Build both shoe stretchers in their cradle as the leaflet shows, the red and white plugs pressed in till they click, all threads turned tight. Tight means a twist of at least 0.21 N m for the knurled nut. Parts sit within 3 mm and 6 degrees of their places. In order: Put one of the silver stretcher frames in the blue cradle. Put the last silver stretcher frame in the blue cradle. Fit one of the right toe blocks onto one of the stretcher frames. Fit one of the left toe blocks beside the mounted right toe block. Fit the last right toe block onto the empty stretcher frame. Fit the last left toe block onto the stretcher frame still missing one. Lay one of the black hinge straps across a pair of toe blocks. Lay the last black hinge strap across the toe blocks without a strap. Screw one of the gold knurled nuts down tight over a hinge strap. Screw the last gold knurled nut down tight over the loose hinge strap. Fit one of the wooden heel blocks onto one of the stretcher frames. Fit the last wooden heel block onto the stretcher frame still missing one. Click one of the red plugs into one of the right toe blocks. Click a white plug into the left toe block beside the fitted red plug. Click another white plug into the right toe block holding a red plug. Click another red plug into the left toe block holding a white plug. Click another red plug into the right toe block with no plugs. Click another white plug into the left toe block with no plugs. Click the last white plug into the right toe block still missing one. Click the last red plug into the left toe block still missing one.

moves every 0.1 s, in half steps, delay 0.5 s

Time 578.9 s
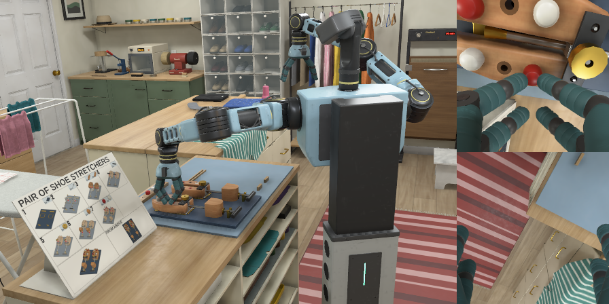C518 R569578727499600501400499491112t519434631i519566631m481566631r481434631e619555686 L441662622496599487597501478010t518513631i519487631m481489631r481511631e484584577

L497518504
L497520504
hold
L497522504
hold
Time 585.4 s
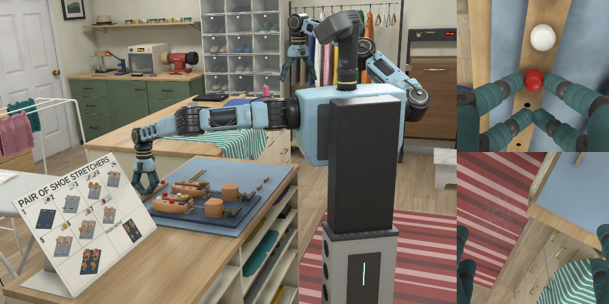C518 R568578728499600501400499491112t519434631i519566631m481566631r481434631e620554686 L411670667497599486597500478014t518515631i519485630m481493628r481507628e464594628

L642486523498564500500
L652498524498568498500
L631502519498558498500
L599504515499544496500
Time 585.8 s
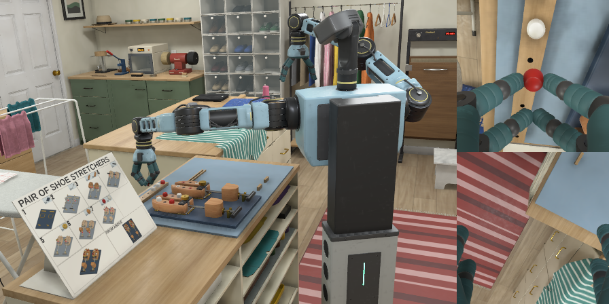C518 R568578728499600501400499491112t519434631i519566631m481566631r481434631e620554686 L415657668495599487596501471014t518515631i519485630m481493628r481507628e464591621

L559512510499526496500
L529520508
L511520506
hold
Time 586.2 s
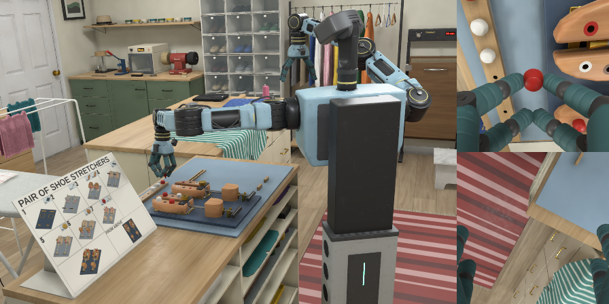C518 R568578728499600501400499491112t519434631i519566631m481566631r481434631e620554686 L436655671490599489581502441014t518515631i519485630m481493628r481507628e465589612

hold
hold
hold
R494496513
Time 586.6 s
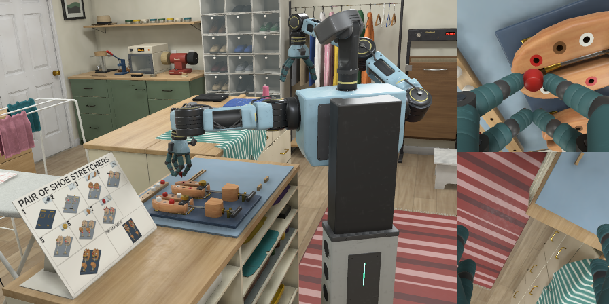C518 R568578728499600501400499491112t519434631i519566631m481566631r481434631e620554686 L444657672490599490574500432014t518515631i519485630m481493628r481507628e465589611

hold
hold
hold
hold
L499512504
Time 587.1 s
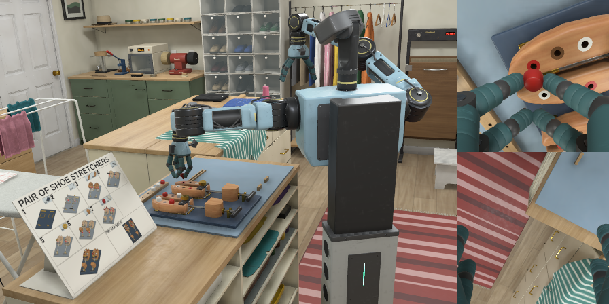C518 R568578728499600501400499491112t519434631i519566631m481566631r481434631e620554686 L444658672491599490573500432014t518515631i519485630m481493628r481507628e465589611

L499520504
L499524504
L499520504
L499518504
L499518504
L499514504t500492497i501511496
L499510504
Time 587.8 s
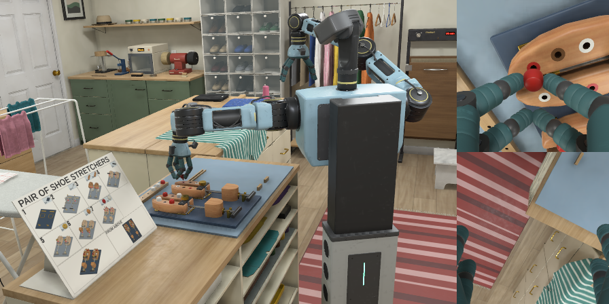C518 R568578728499600501400499491112t519434631i519566631m481566631r481434631e620554686 L444660672491599490574500432014t518515631i519485630m481493628r481507628e465589611

hold
hold
hold
hold
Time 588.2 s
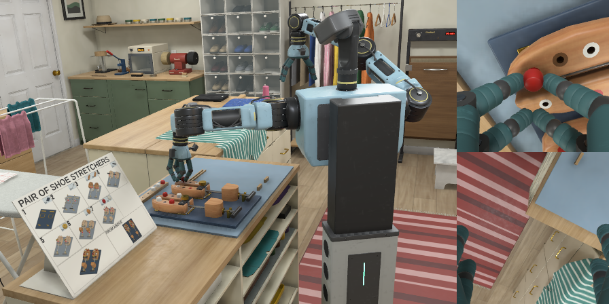C518 R568578728499600501400499491112t519434631i519566631m481566631r481434631e620554686 L444662672491599490573500432014t518515631i519485630m481493628r481507628e465589612

hold
Lt500496498i500506498m500502499r500498499
L499500504t501500500i500501500m500501500r500501500
L499498504t500502500i500498500m500498500r500502500
L499496504t500503500i500497500m500497500r500503500
L498490502
L498486500t500497500i500503500m500494503r500506503
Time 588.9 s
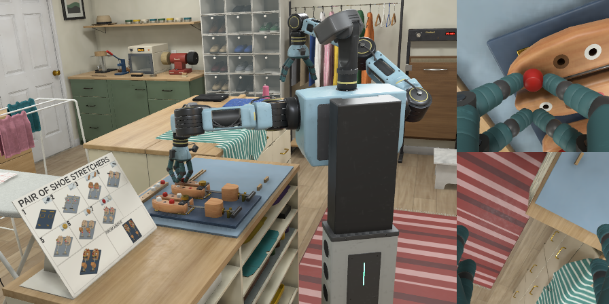C518 R568578728499600501400499491112t519434631i519566631m481566631r481434631e620554686 L444663672491599490573500432014t518515630i519485631m481493628r481507628e465589612

L498486502t500492498i500513496m500506499r500495499
L500490502t500497501i500503500m500496503r500504503
L499494504t500494498i500510496m500508497r500492497
Lt500502501i500496502m500494502r500505502
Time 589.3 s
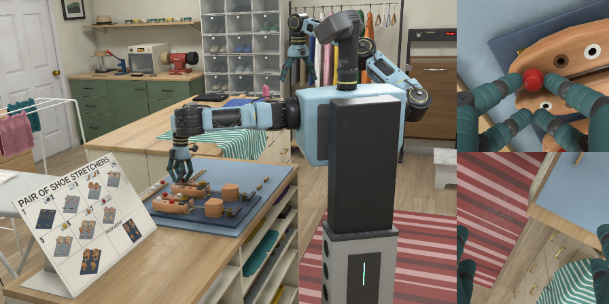C518 R568578728499600501400499491112t519434631i519566631m481566631r481434631e620554686 L444662672491599490574500432019t518518630i519482631m481491628r481509628e465589612

Lt500502501
Lt500500501i500498502m500497502r500503502
Lt500496499i500507498m500507498r500493498
Lt500498501i500502501m500501501r500499501
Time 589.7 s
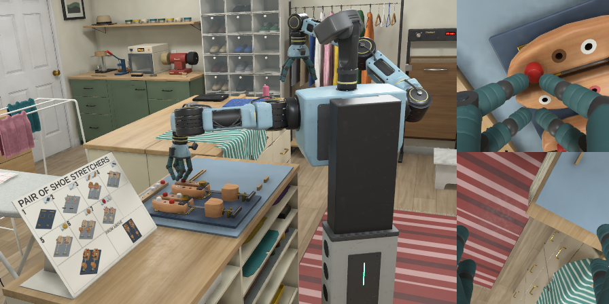C518 R568578728499600501400499491112t519434631i519566631m481566631r481434631e620554686 L444660672491599490573500432008t518513630i519489630m481491629r481510629e465589611

Lt500493497i500511495m500511495r500489495
L499504504t500501501i500499501m500498501r500502501
L499514504t500501501i500497502m500497502
L500524502i500495502r500504502
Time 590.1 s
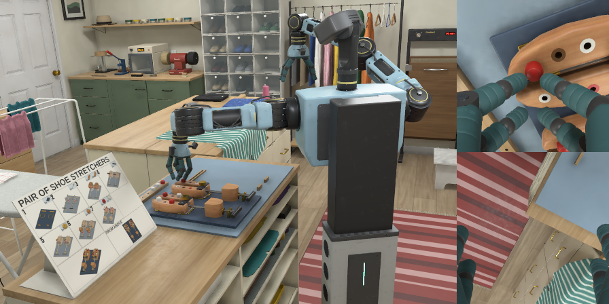C518 R568578728499600501400499491112t519434631i519566631m481566631r481434631e620554686 L444659672491599490573500432006t518512630i519489630m481490630r481511630e465589611

L500528502e509498459
L499526504t500501500
L497526504i500498501m500499500
Li500498501
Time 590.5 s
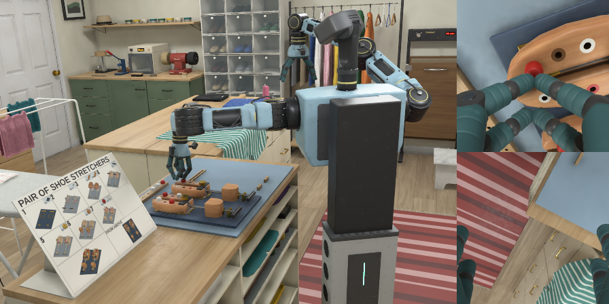C518 R568578728499600501400499491112t519434631i519566631m481566631r481434631e620554686 L444659672491599490573500432000t518510630i519493629m481492629r481508629e465589611

hold
L497522504t501503502i500497502
Lt501503501m500501499r500499499
Lt500499500i500503499m500507497r500494498
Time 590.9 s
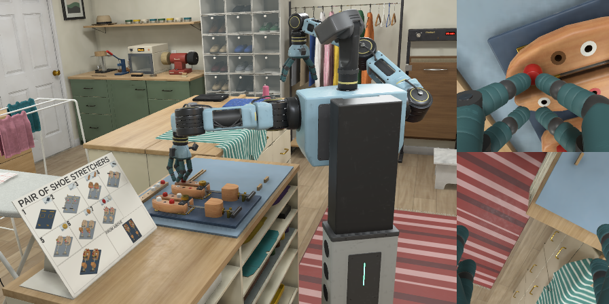C518 R568578727499600501400499491112t519434631i519566631m481566631r481434631e620554686 L444661672491599490574500432003t518509630i519490630m481490631r481511631e465590612

Lt500496498i500508497m500511495r500490496
Lt500492497i500513495m500515493r500486494
Lt500491497i500514494m500514493r500486493
L497512504t500490496i500516493m500515492r500486492
L497504504m500514493r500486493
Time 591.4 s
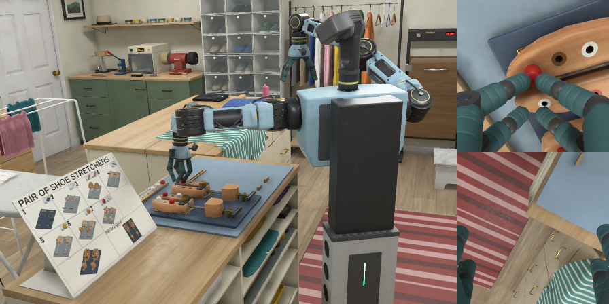C518 R568578727499600501400499491112t519434631i519566631m481566631r481434631e619555686 L444661672491599491574500432003t518510629i519490629m481491630r481509630e465590612

L497496504t501494498i500511496m500509496r500491496
L499490504t501500501i500502500m500499500r500501500
L500480502t500504502i500495502m500492502r500507502
L498474502500500502500t500509502i500488503m500488502r500512502
L485474504500494502500t500512501i500486502m500487501r500513501
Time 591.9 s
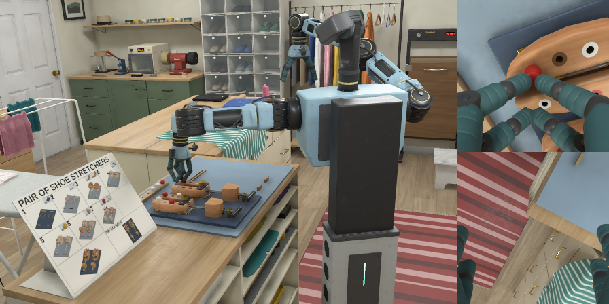C518 R568578727499600501400499491112t519434631i519566631m481566631r481434631e619555686 L444661672491599491574500432002t518509629i519491629m481495629r481506629e465590612

L467480508500486502500t500508501i500491501
L429488515500472500500t500503500m500495500r500505500
L395496518500458500500
L370504523500448500500
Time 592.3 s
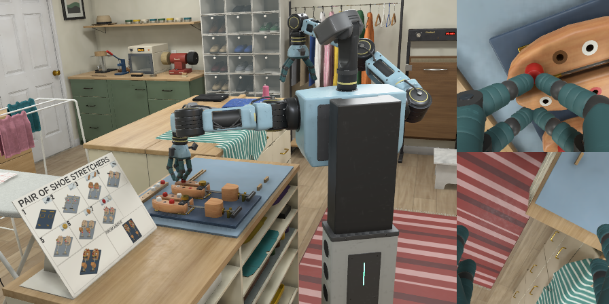C518 R568578728499600501400499491112t519434631i519566631m481566631r481434631e620554686 L444659672491599490573500432009t519513631i519488630m481488630r481512631e465589611

L362512522500444502500
L383526519500452502500
L411538514499464504500
L446542511499478504500
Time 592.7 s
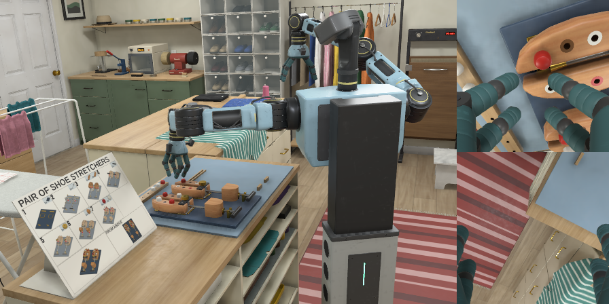C518 R568578727499600501400499491112t519434631i519566631m481566631r481434631e620554686 L436656673492599489581500441025t519521631i519479631m481480631r481520631e465590614

L471538506
L487528504
hold
hold
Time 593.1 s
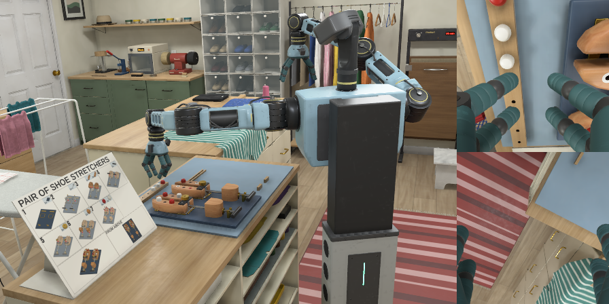C518 R568578728499600501400499491112t519434631i519566631m481566631r481434631e620554686 L419658675496599487593499463025t519521631i519479631m481479631r481521631e464593628

hold
hold
hold
hold
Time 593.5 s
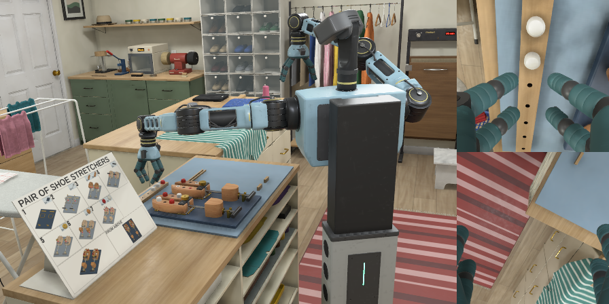C518 R568578728499600501400499491112t519434631i519566631m481566631r481434631e620554686 L414663676496599486595500469025t519521631i519479631m481479631r481521631e464594632

L495520505
L495538505
L495544505
L497540506
L497530504
L497524504
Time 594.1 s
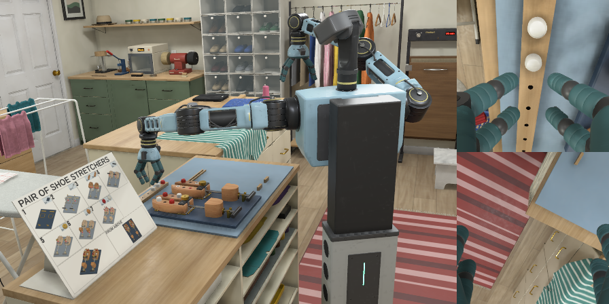C518 R568578728499600501400499491112t519434631i519566631m481566631r481434631e620554686 L414664676495599487595500469025t519521631i519479631m481479631r481521631e464594632

L497518504
L496514503
hold
hold
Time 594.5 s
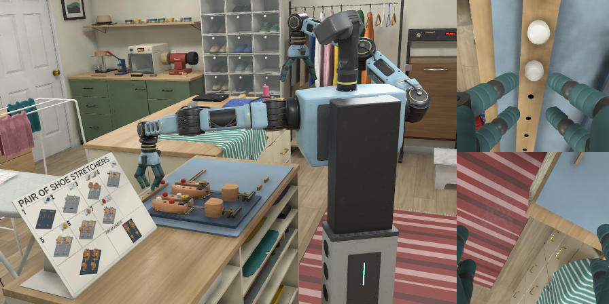C518 R568578728499600501400499491112t519434631i519566631m481566631r481434631e620554686 L414670676495599486595500469025t519521631i519479631m481479631r481521631e464596634

L497504506
Lt500495500i500506500m500504500r500495500
hold
Lt500494500i500506500m500504500r500495500
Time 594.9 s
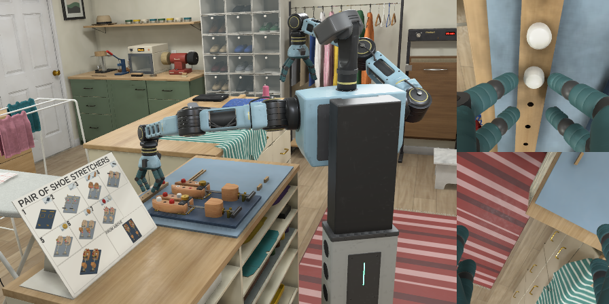C518 R568578728499600501400499491112t519434631i519566631m481566631r481434631e620554686 L414672676495599487595500469025t519521631i519479631m481479631r481521631e464596634

Lt500495500i500505500m500504500r500495500
Lt500499499i500501499m500504500r500496500
Lt500498499i500503499m500501500r500499500
L496504503500500500500t500495498i500508497m500504498r500496498
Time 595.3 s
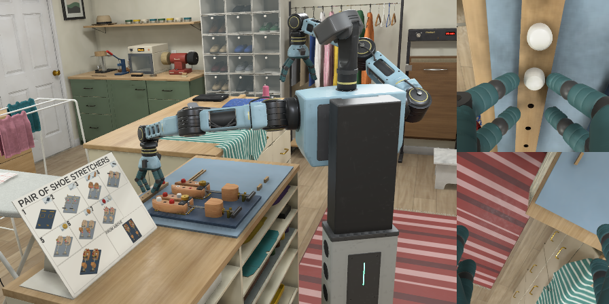C518 R568578728499600501400499491112t519434631i519566631m481566631r481434631e620554686 L414672676495599487595500469017t519517631i519483631m481482631r481517631e464597634

Lt500491497i500513495m500508496r500491496
Lt500489496i500515494m500511495r500489495
Lm500508497
hold
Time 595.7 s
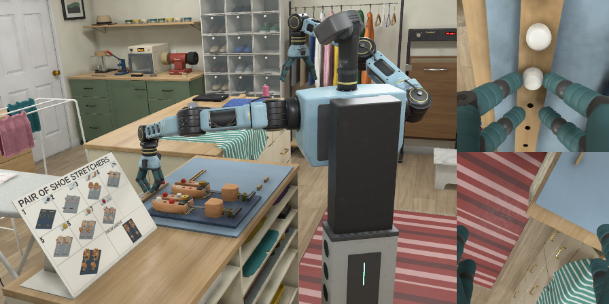C518 R568578728499600501400499491112t519434631i519566631m481566631r481434631e620554686 L414672676495599487595500469016t519516631i519484632m481486631r481513631e464597634

Lt500490497m500503499r500497499
hold
hold
L497492506
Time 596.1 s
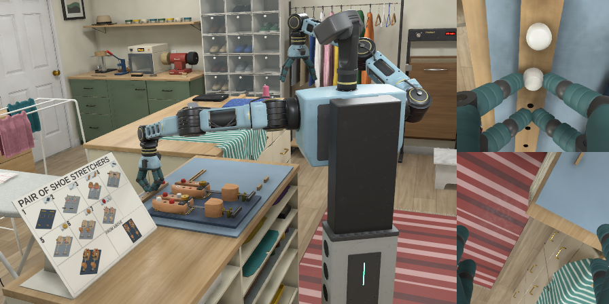C518 R568578728499600501400499491112t519434631i519566631m481566631r481434631e620554686 L414672676495599487595500469014t519515631i519485631m481493628r481506628e464596634

L497478506
L497456506
L506438499500502500500
L545424478500518500500
L593418452500536500500e507456327
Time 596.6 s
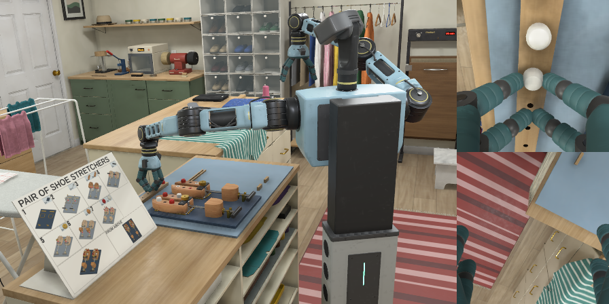C518 R568578728499600501400499491112t519434631i519566631m481566631r481434631e620554686 L414672676495599487595500469013t519515631i519485631m481493628r481506628e464596634

L634436429500552500500e525456299
L652464417498558500500e540466308
L624496436498546498500
L577514464
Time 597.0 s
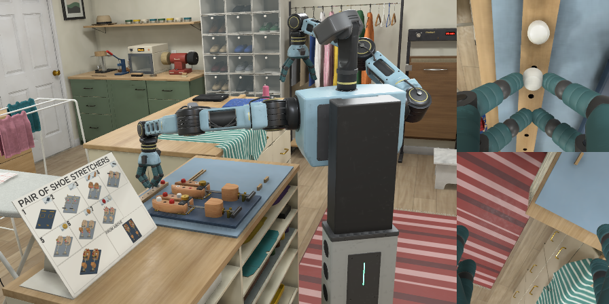C518 R568578728499600501400499491112t519434631i519566631m481566631r481434631e620554686 L415664675495599487595501467013t519515631i519485631m481493628r481506628e464594629

L534518488
hold
hold
L502504502498500498500
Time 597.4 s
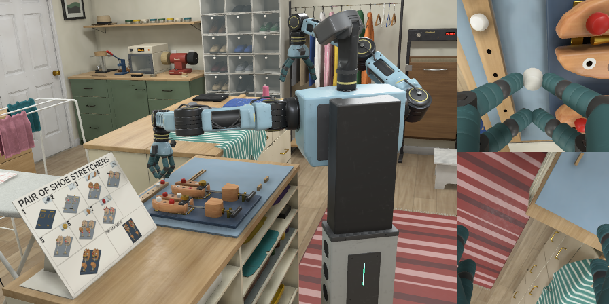C518 R568578727499600501400499491112t519434631i519566631m481566631r481434631e620554686 L433655665490599489584503445013t519515631i519485631m481493628r481506628e467588606

hold
hold
L502508502
L502514502
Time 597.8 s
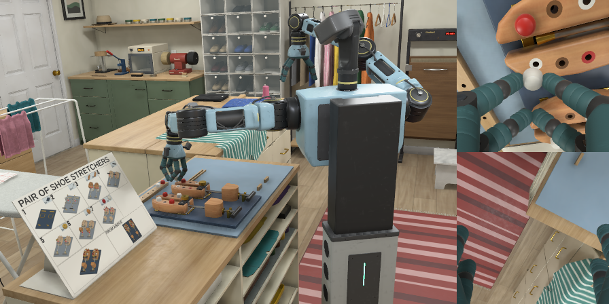C518 R568578728499600501400499491112t519434631i519566631m481566631r481434631e620554686 L440657662490599490579501439013t519515631i519485631m481493628r481506628e468588603

L502516502
L500518502
L500516502
L500516502
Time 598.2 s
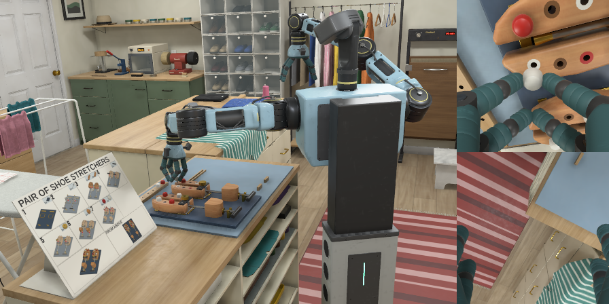C518 R568578728499600501400499491112t519434631i519566631m481566631r481434631e620554686 L440657662491599489579500439013t519515631i519485631m481493628r481506628e467588603

L500516502
L500518502
hold
hold
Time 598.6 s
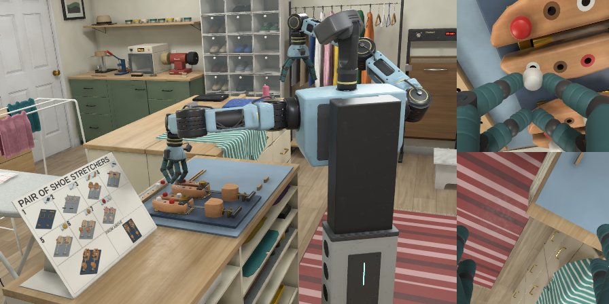C518 R568578728499600501400499491112t519434631i519566631m481566631r481434631e620554686 L440659662491599489579500439013t519515631i519485631m481493628r481506628e467588603

hold
L499504504
hold
hold
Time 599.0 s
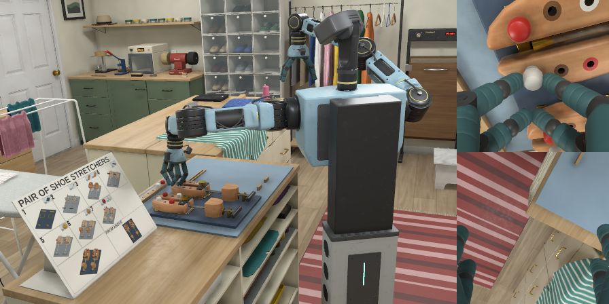C518 R568578728499600501400499491112t519434631i519566631m481566631r481434631e620554686 L440662661491599489579500439013t519515631i519485631m481493628r481506628e467588604

hold
hold
hold
L499500504t500495498i500507497m500502499r500498499
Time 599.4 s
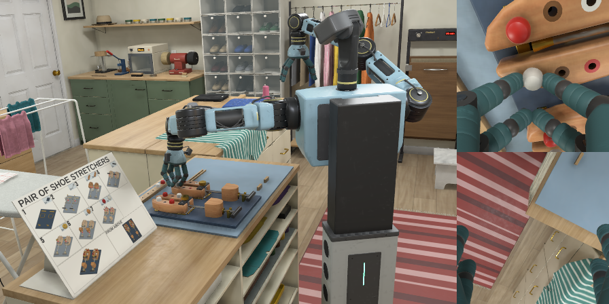C518 R568578728499600501400499491112t519434631i519566631m481566631r481434631e620554686 L440662662491599489579500439013t519515631i519485631m481493628r481506628e467588604

Lt500501500i500501500m500499500r500499500
L499498504t500502500i500498500m500498500r500502500
L499496504t500504500i500496500m500496500r500505500
L499490504
L497486504t500498500i500502500m500494503r500506503
L497486504t500492498i500511497m500503501r500496501
L497490504t500496500i500504500m500497503r500504503
Lt500493497i500511496m500507497r500492497
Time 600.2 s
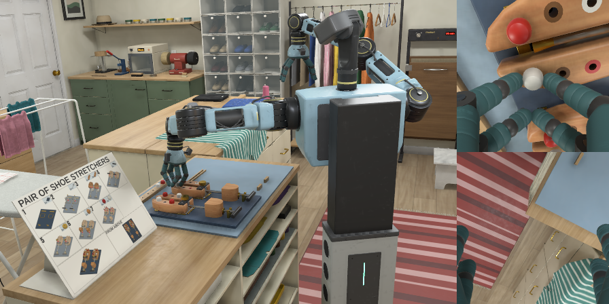C518 R568578728499600501400499491112t519434631i519566631m481566631r481434631e620554686 L440662662491599489579500439017t519517631i519483631m481491628r481507628e467588604

L499498504t500502501i500498501m500497501r500505501
Lt500502501
Lt500502501i500497502m500497502r500504502
Lt500495498i500507498m500506498r500492498
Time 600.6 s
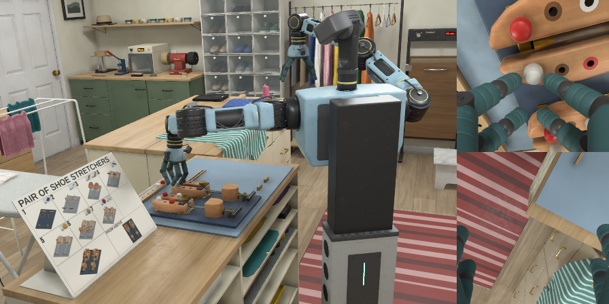C518 R568578728499600501400499491112t519434631i519566631m481566631r481434631e620554686 L440660662491599489579500439009t519513630i519487630m481489630r481510630e467588604

Lt500497500i500502500m500502500r500498500
Lt500494498i500510496m500509496r500491496
Lt500502501i500499501m500498501r500502501
Lt500495498i500509497m500508497r500491497
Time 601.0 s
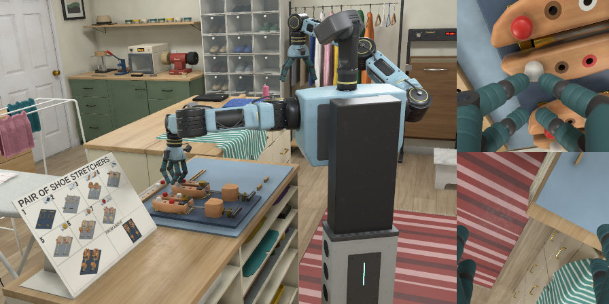C518 R568578728499600501400499491112t519434631i519566631m481566631r481434631e620554686 L440659662491599489579500439010t519514631i519487631m481487630r481513630e467588604

L500504502t500503501i500496502m500496502r500504502
L500514502t500502501i500495502m500497502
L500524502
L499528504
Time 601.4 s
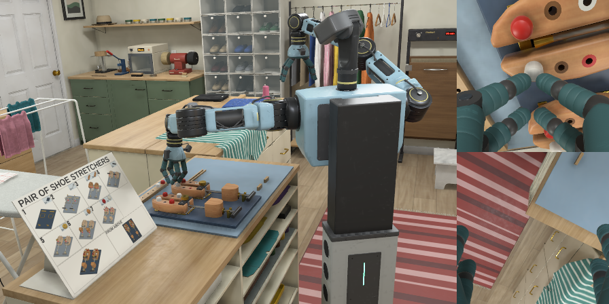C518 R568578728499600501400499491112t519434631i519566631m481566631r481434631e620554686 L440659662491599489579500439000t519509630i519493629m481492629r481507629e467588604

L499526504
L497526504
L497524504t500501501i500498501
Li500499501m500501500r500499500
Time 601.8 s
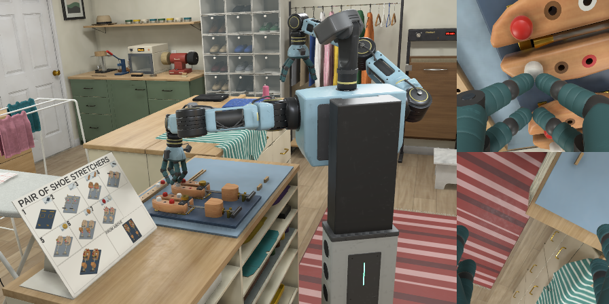C518 R568578728499600501400499491112t519434631i519566631m481566631r481434631e620554686 L440660662491599489579500439003t519511630i519491630m481490630r481509630e467588604

Lt500498500i500504499m500506498r500494498
Lt500497499i500506498m500508497r500492497
hold
Li500506498
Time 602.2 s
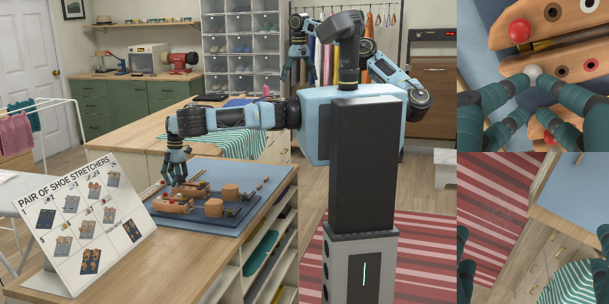C518 R568578727499600501400499491112t519434631i519566631m481566631r481434631e620554686 L440661662491599490579501439004t518510630i519490630m481489631r481511631e467588604

Lt501496499i500507498m500506497r500495497
Lt501495499i500509498m500507497r500493497
L497512504t501494498i500510497m500508496r500492496
L497504504
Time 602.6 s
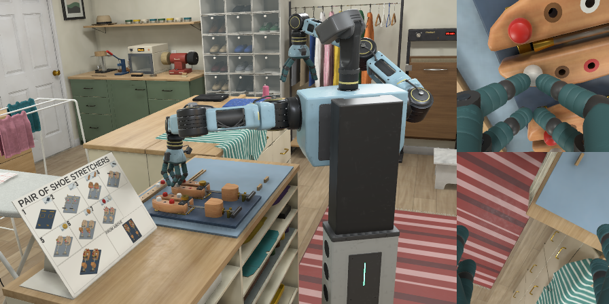C518 R568578727499600501400499491112t519434631i519566631m481566631r481434631e619554686 L440661662491599490579501439003t518510629i519490629m481494630r481507629e467588604

L497498504t500497499i500507498m500504498r500496498
L499490504t500501501i500500501m500497501r500503501
L500480502t500504502i500495502m500493502r500507502e519494450
L499472504t500508502i500489502m500488502r500511502
L490474513500496500500t500510501i500488501m500487501r500512501
L476480529500492500500
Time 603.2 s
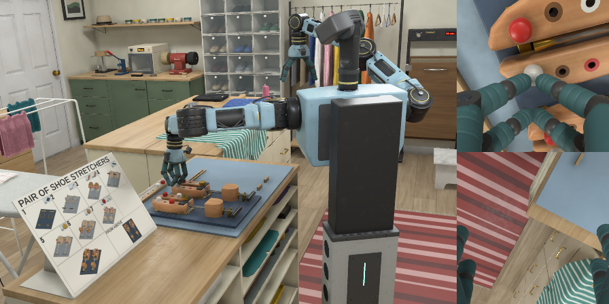C518 R568578727499600501400499491112t519434631i519566631m481566631r481434631e619554686 L440661662492599490579500439002t518510629i519492629m481494629r481506629e467588604

L446490555500484500500m500495500
L420496584498474500500
L401504604498468500500
L397512609500466500500
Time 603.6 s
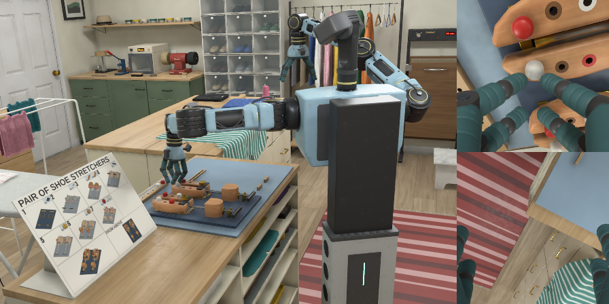C518 R568578728499600501400499491112t519434631i519566631m481566631r481434631e620554686 L439657663491599489579500439021t518519631i519482631m481482631r481518631e467588603

L411526593502472502500
L434540570501478504500
L458544543
L477540523
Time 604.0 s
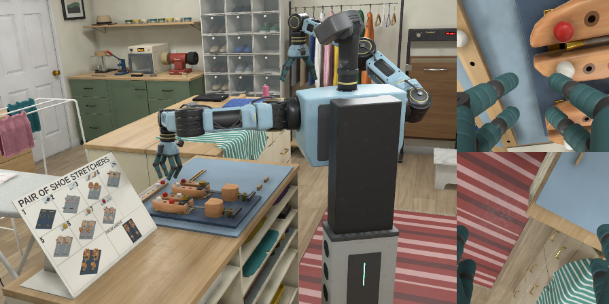C518 R568578728499600501400499491112t519434631i519566631m481566631r481434631e620554686 L430656672494599488586499448026t518521631i519479631m481479631r481521631e464590617

hold
L493516507
hold
hold
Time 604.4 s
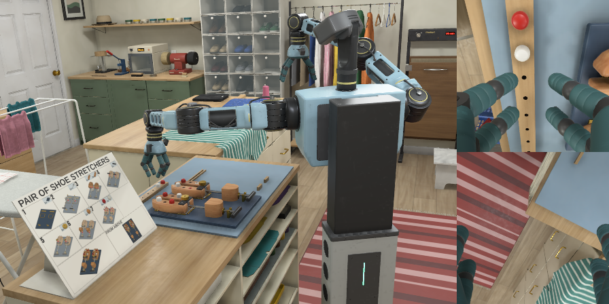C518 R568578728499600501400499491112t519434631i519566631m481566631r481434631e620554686 L418661684496599487592499461026t518521631i519479631m481479631r481521631e464595636

hold
hold
L497522506
L497538506
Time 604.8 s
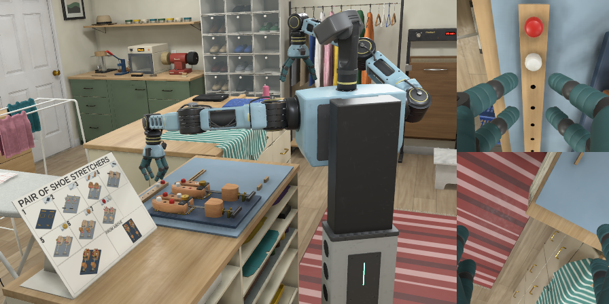C518 R568578728499600501400499491112t519434631i519566631m481566631r481434631e620554686 L417663685495599487592500461026t518521631i519479631m481479631r481521631e465596638

L495546505
L495540505
L496532503
L495524505
L497518504
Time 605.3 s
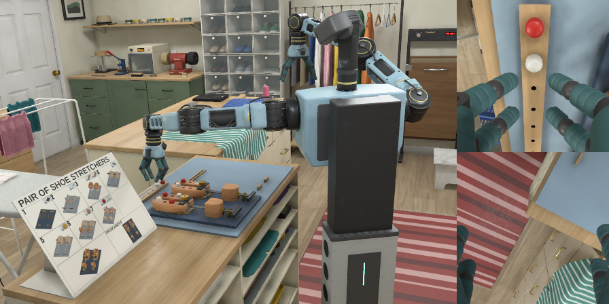C518 R568578728499600501400499491112t519434631i519566631m481566631r481434631e620554686 L417666685494599487592500461026t518521631i519479631m481479631r481521631e465596638

L497514506
hold
hold
hold
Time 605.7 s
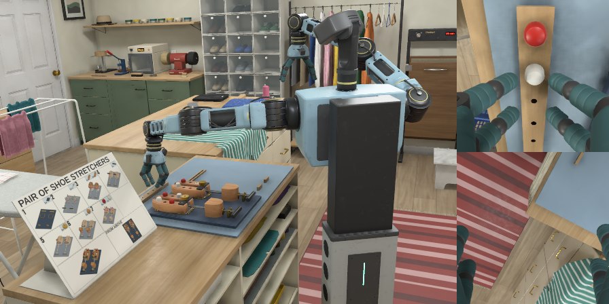C518 R568578728499600501400499491112t519434631i519566631m481566631r481434631e620554686 L417671684494599487592500461026t518521631i519479631m481479631r481521631e465598639

Lt500494500i500505500m500505500r500495500
hold
Lt500494500i500505500m500505500
Lt500495499i500505500m500505500r500495500
